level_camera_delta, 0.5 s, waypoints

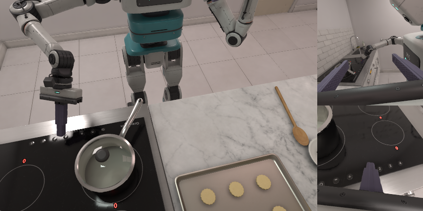R -344 643 339, -11 76 -65, -99 0 17, 0. L 170 335 764, -90 7 -44, -44 3 90, 128. Camera 699, 1 81 58, 100 -1 0

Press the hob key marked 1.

R502452513500500500540 L500500500
